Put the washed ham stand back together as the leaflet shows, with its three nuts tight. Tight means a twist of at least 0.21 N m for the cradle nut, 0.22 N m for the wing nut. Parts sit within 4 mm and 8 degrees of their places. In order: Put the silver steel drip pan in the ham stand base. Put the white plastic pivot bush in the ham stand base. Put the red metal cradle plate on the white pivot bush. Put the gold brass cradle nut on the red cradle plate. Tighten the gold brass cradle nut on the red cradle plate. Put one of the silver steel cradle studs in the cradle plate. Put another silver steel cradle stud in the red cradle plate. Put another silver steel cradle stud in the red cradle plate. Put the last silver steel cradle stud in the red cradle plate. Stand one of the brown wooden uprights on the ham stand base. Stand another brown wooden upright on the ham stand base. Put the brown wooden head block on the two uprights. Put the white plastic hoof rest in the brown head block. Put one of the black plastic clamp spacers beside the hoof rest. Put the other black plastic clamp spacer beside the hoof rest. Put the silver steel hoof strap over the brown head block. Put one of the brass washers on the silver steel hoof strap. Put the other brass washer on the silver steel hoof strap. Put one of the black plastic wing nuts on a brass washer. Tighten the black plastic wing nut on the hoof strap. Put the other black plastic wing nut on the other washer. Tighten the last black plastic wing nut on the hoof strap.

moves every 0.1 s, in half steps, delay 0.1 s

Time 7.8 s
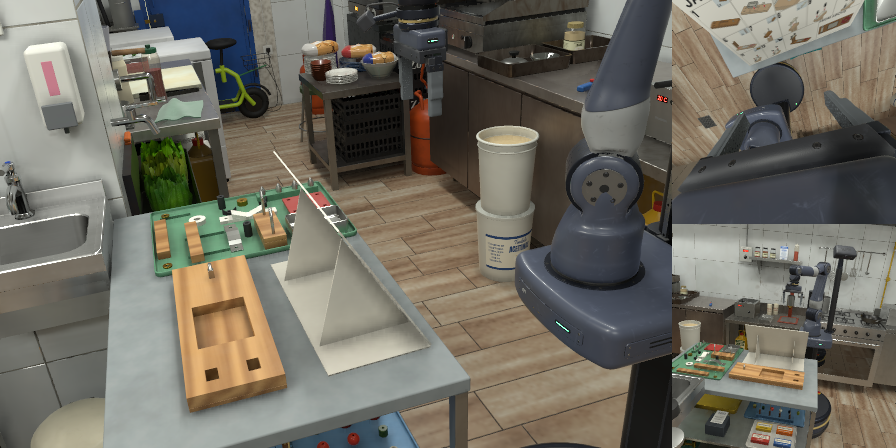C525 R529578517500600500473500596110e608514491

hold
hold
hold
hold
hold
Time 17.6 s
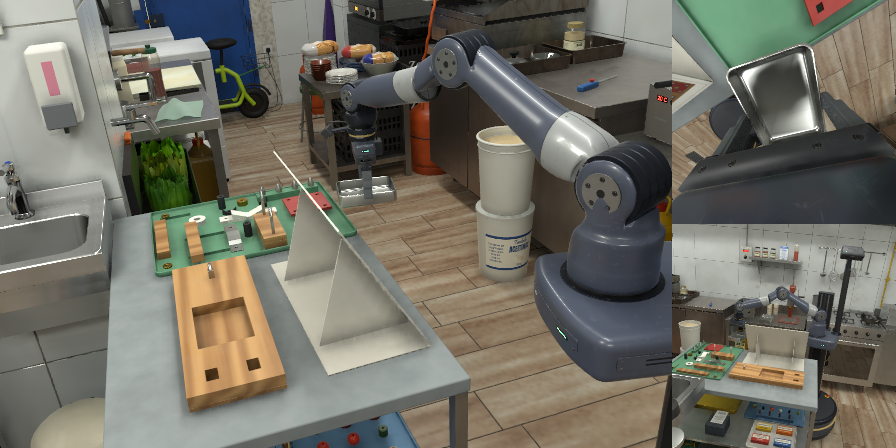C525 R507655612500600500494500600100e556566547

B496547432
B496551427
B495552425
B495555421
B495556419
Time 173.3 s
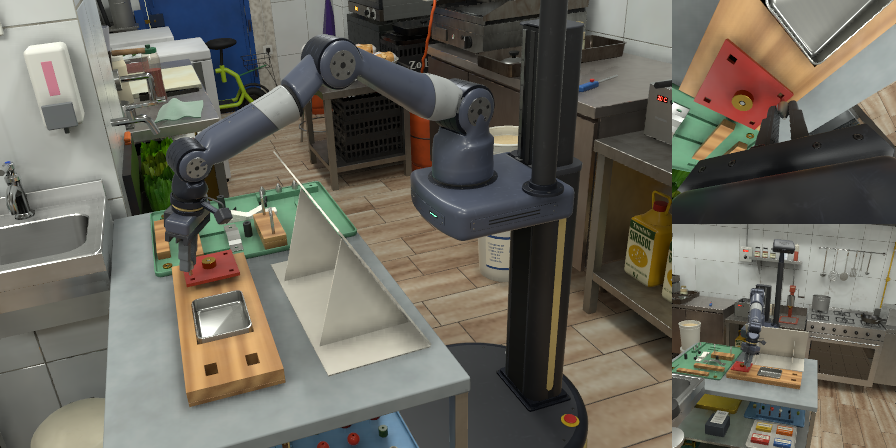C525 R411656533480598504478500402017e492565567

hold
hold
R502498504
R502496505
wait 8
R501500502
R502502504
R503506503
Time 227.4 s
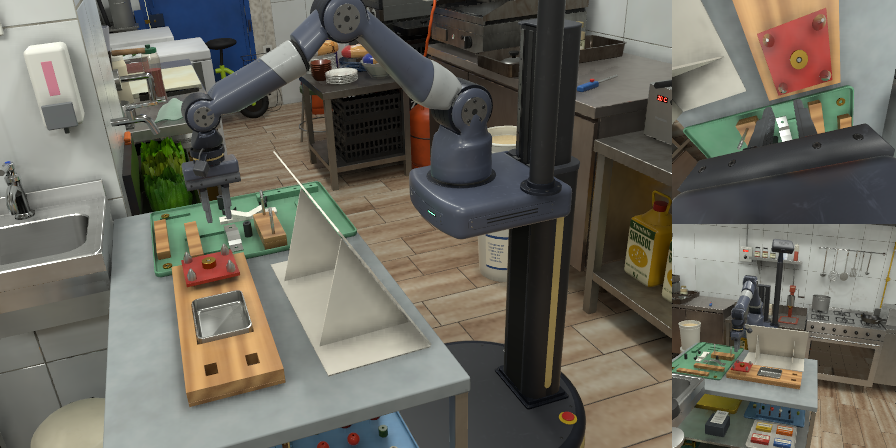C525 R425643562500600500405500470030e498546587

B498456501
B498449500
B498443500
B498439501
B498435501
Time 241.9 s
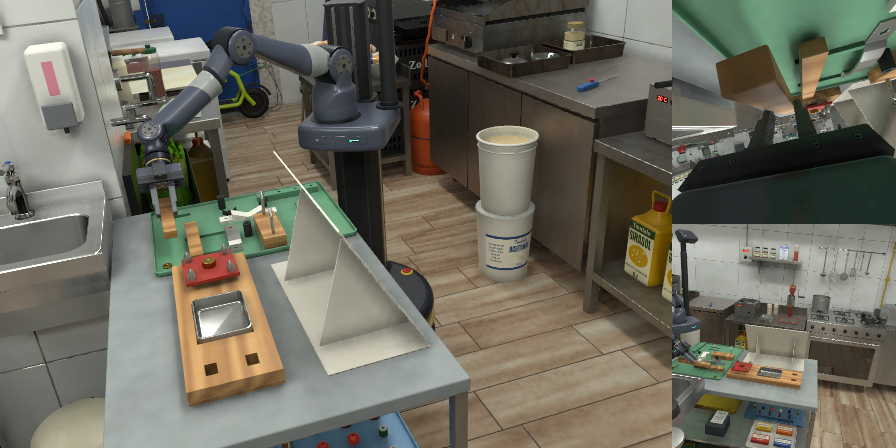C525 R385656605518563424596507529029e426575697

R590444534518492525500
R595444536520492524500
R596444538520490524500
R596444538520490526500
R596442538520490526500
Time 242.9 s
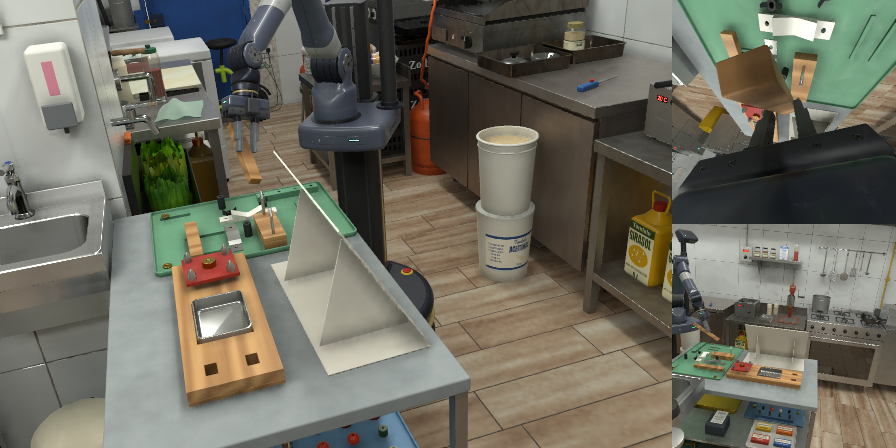C525 R437627625493589454578534553029e469527713

R605484543526488523500
R607488542527488525500
R607492542526486523500
R607492542528486523500
R605492543529488520500
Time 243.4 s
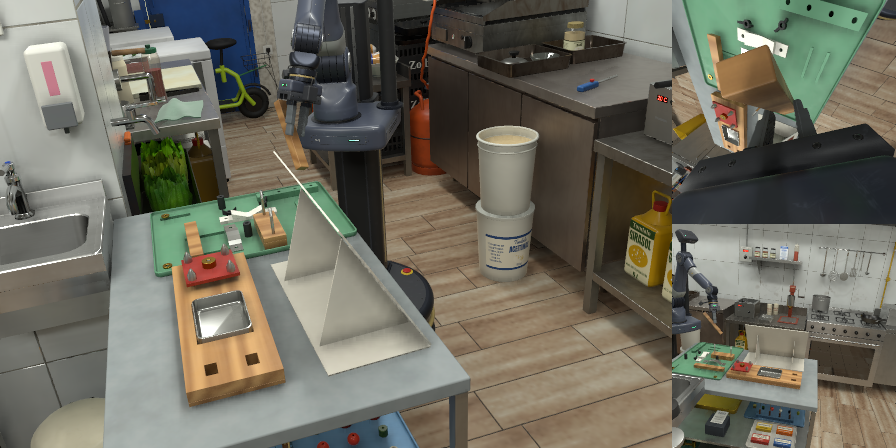C525 R467624636476594474562535571029e486520721

R607490542529488520500
R610490545531486519500
R608492544531486519500
R609492543532488518500
R606492540532488516500
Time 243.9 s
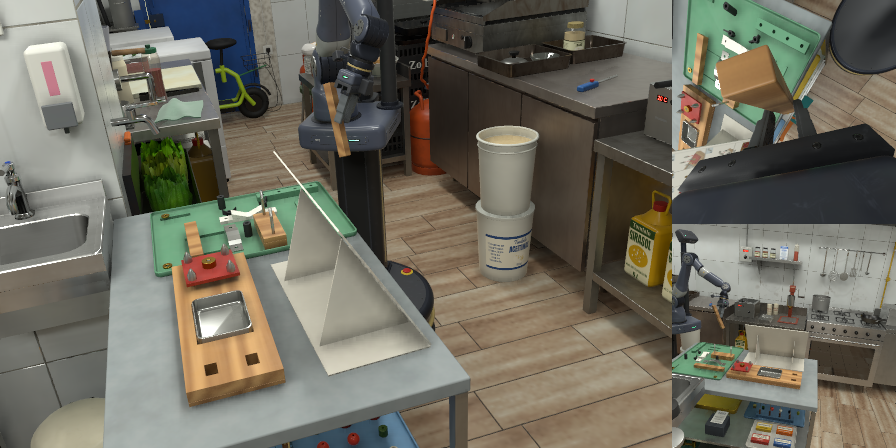C525 R494621647461592494547525585029e499521720

R601490538531488515500
R592490538527490512500
R578494533524492509500
R560496526519494509500
R543496518514496507500
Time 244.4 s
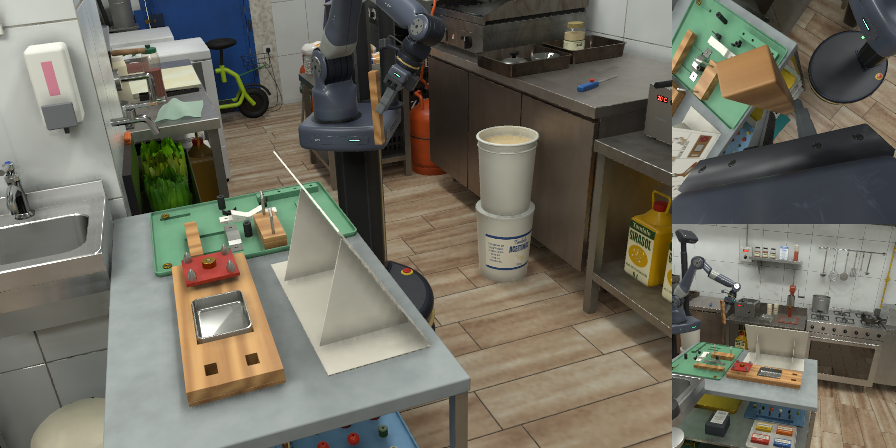C525 R522619657448584514534506594029e514527714

R527496512510498502500
R517496508507498501500
hold
R501500502
hold
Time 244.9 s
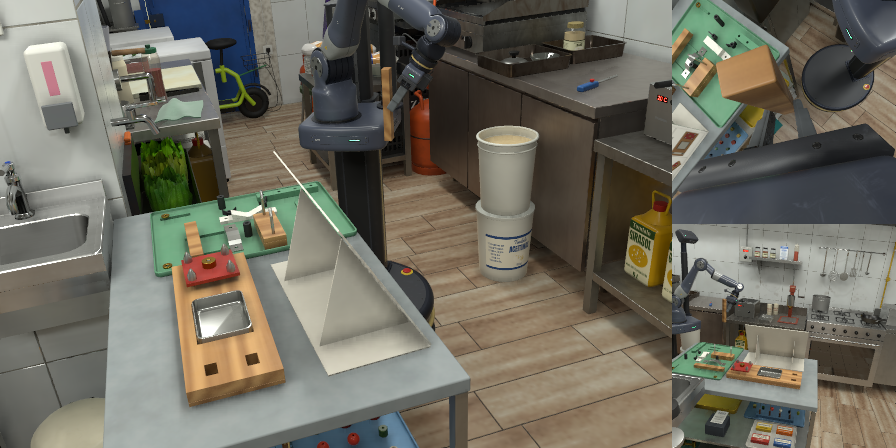C525 R527618659445582518532500595029e519530711

hold
hold
hold
R496498502
R495500502
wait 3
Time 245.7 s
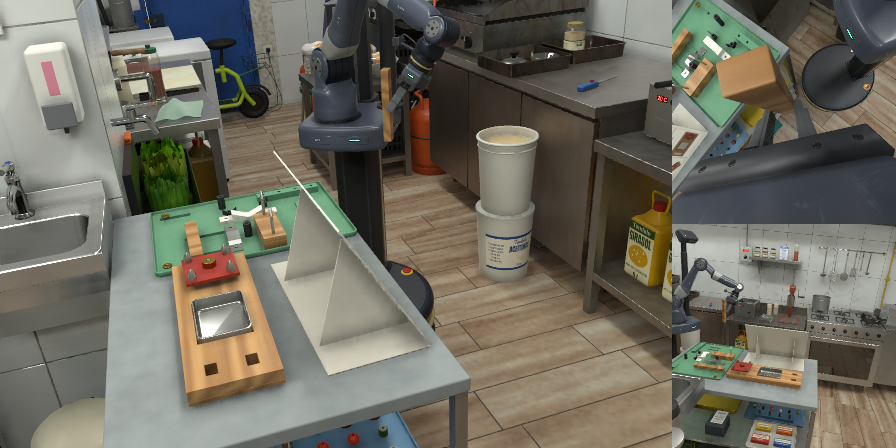C525 R527619659445582518532500595029e519530711

B500501498
B500505492
B500510482
B499516472
R498498501 B499521464
B500526456
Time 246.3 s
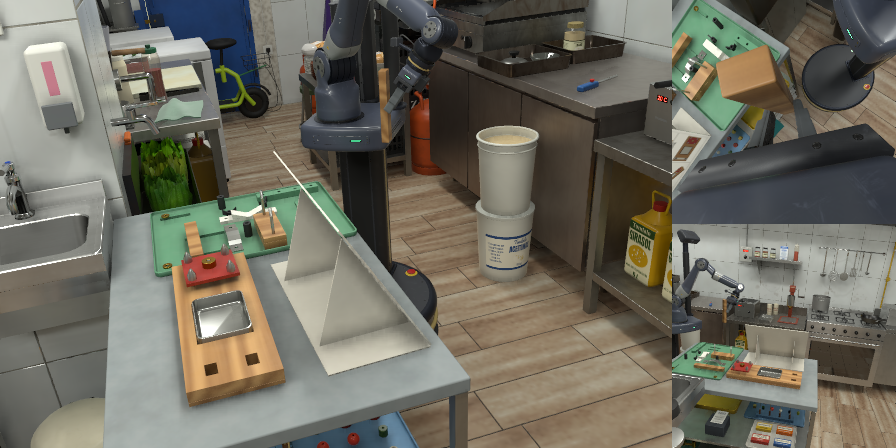C525 R526619657446582520536500593029e520530709

B500531447
B500534441
B500537434
B501541429
B501543426
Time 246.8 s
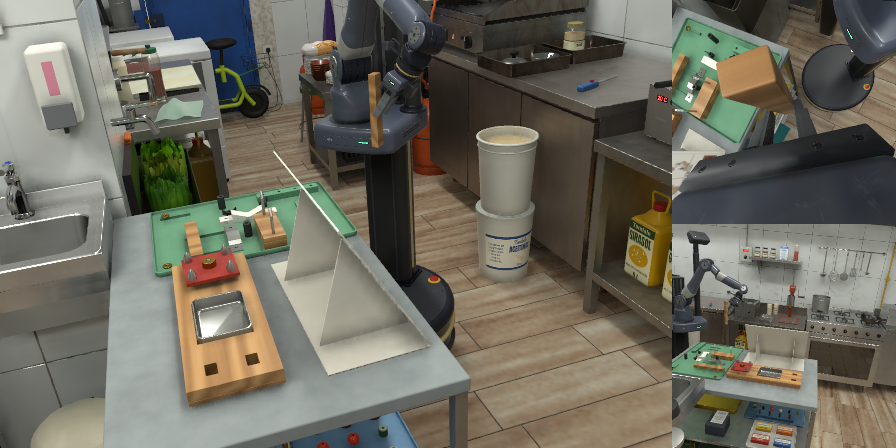C525 R517619647452582532556500583029e523530699

B501545422
B501545421
B501546420
B501546420
B501545421
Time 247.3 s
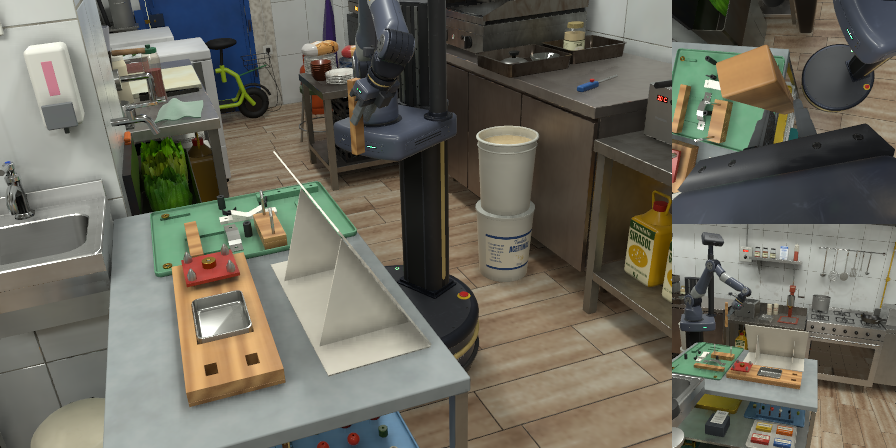C525 R504619636463582544578500563029e524530685

B500543425
B500540430
B500537435
B500534441
B500530447
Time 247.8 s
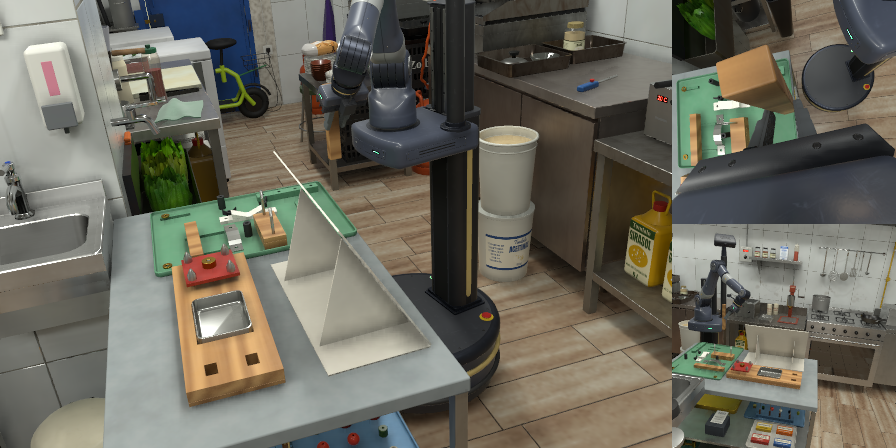C525 R488619631477582553592500539029e521530672

B500526455
B500521463
B500516472
B500510482
B500505491
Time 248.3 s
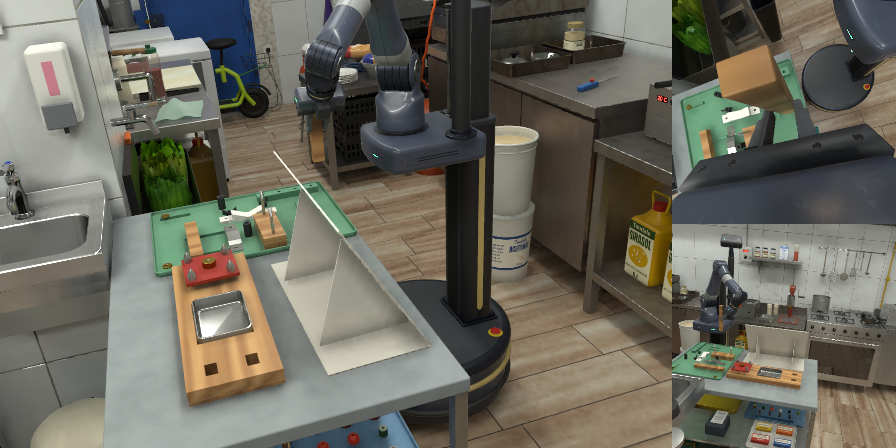C525 R478619629486582556597500524029e518530665

hold
hold
hold
B500502500
B500505500
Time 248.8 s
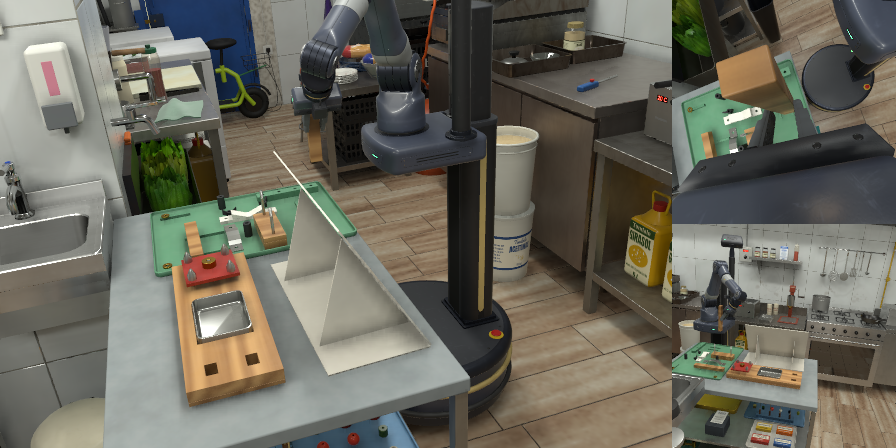C525 R477619629487582556597500522029e517530664

B500510500
B500515500
B500520500
B500524500
B500528500
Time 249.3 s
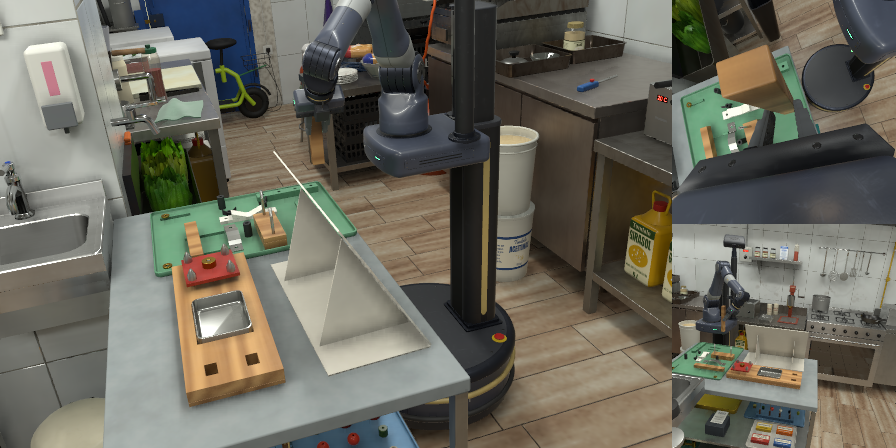C525 R479619623487582556597500522029e519530658

B499533500
B499538500
B500541500
B500545500
B500549500
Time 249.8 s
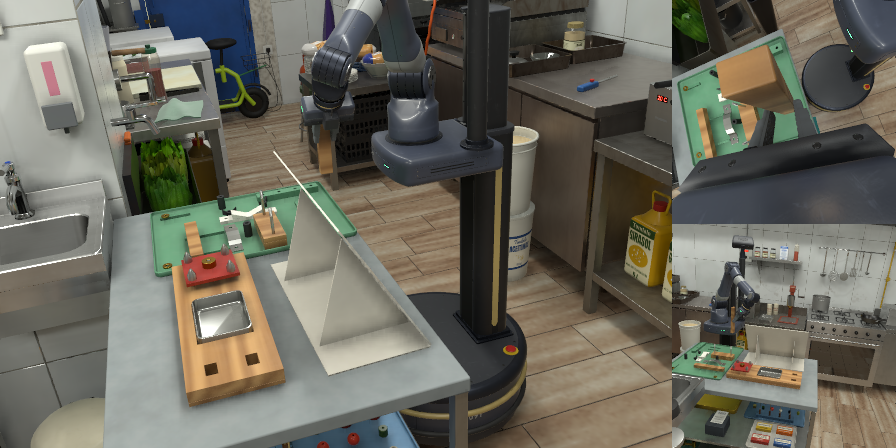C525 R484619607487582556597500522029e524530639

B499553500
B499555500
B500559500
B500562500
B499563500
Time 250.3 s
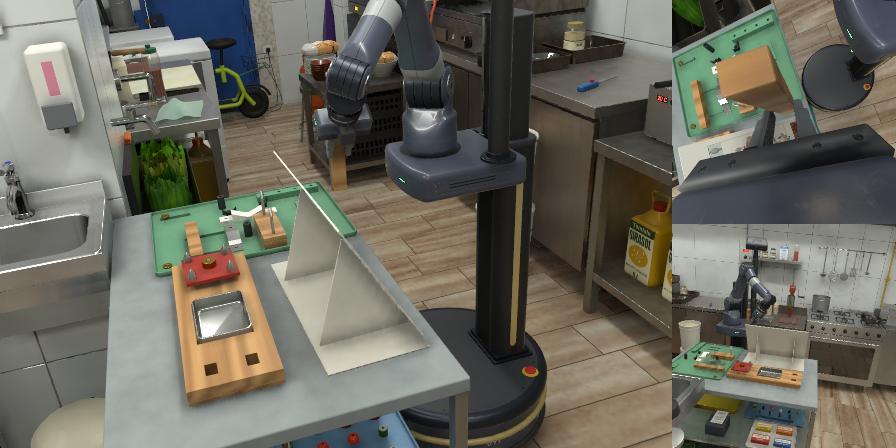C525 R492618576487582556597500522029e532530611

B499566499
B500569499
B500570500
B499571500
B499572500
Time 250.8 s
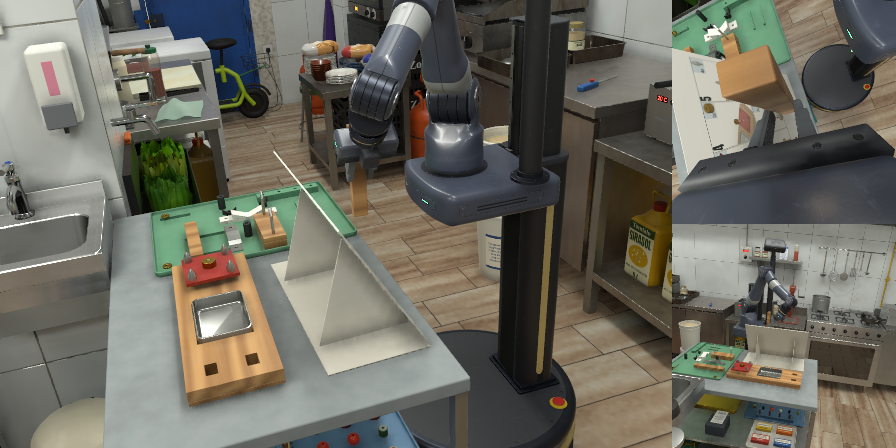C525 R502619540487582556598500522029e542530575

B499573500
B500573500
B500574500
B499574500
B499573500
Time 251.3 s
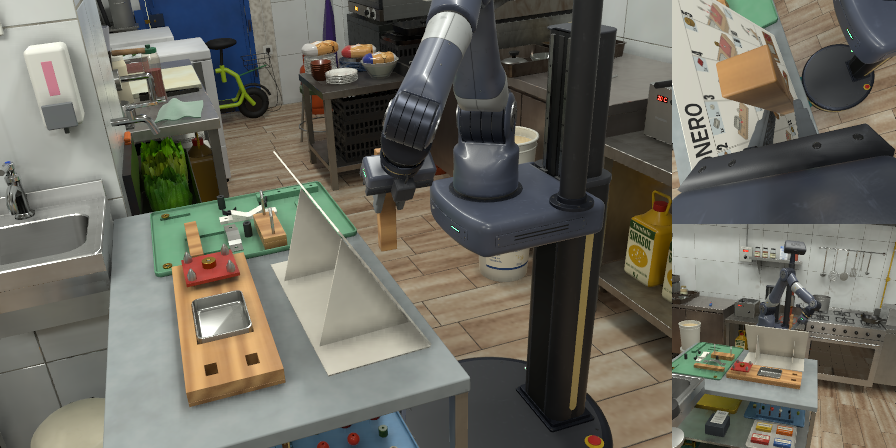C525 R513619501487582556598500522029e553530536

B499571500
B499571500
B500569500
B500569500
B499567500
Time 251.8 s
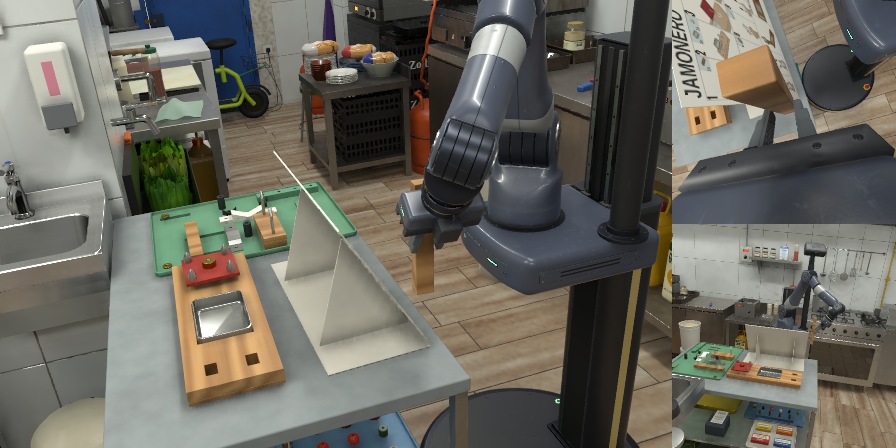C525 R523619467487582556598500522029e564530498

B499564500
B500561500
B500559500
B500556500
B499552500
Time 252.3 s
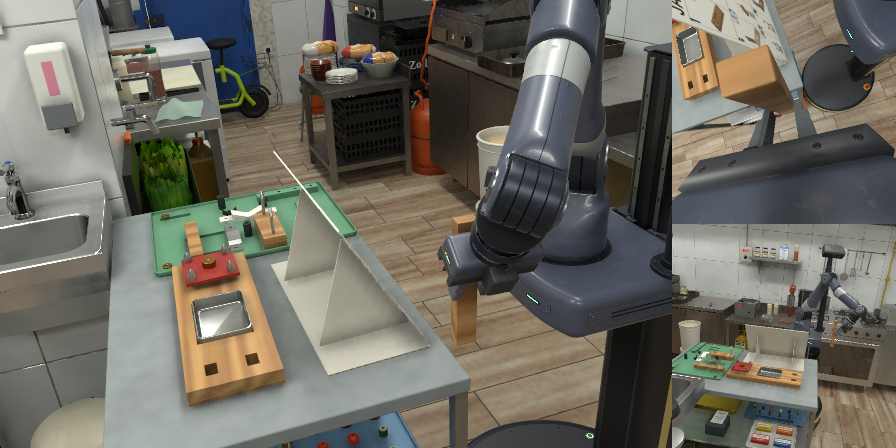C525 R533619429487582556598500522029e573530464

B499549500
B500545500
B500541500
B500537500
B500534500
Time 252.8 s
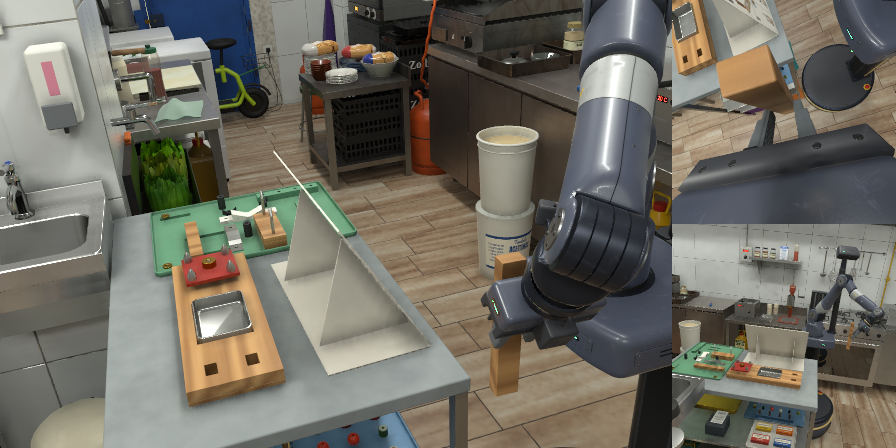C525 R539619406487582556598500522029e580530439

B500529500
B499524499
B499519500
B500515500
B500510500
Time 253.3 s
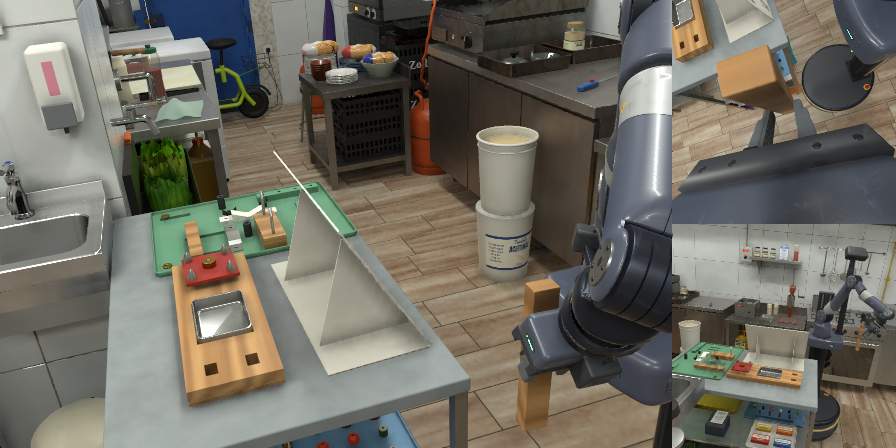C525 R544619390487582556598500522029e584530424

B500505500
hold
hold
hold
hold
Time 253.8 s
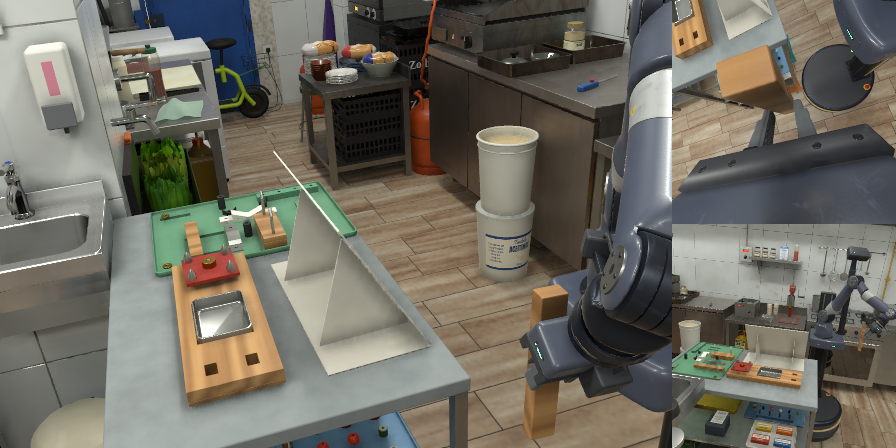C525 R545619387487582556598500522029e585530422

B500501498
B500504494
B501507487
B501511480
B501516473
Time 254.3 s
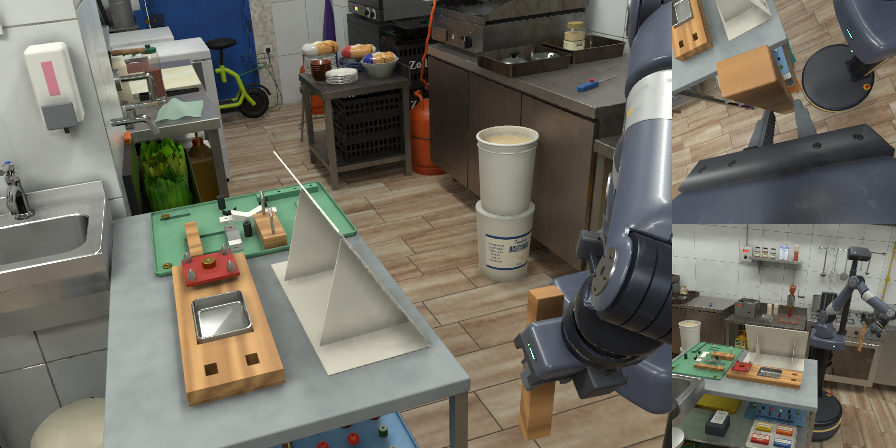C525 R543619387488582556598500519029e584530420

B501520466
B502523460
B503526454
B504530448
B504533442
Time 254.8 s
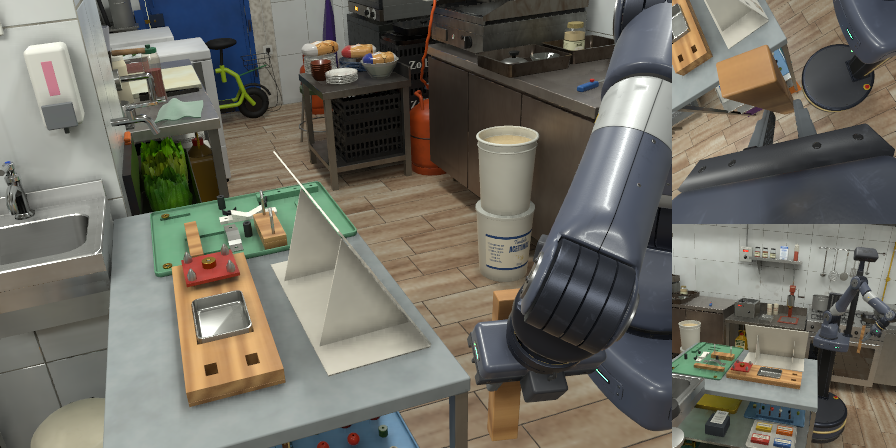C525 R534619387496582557600500506029e579530415

B504535438
B504538433
B505541429
B505542426
B506544423
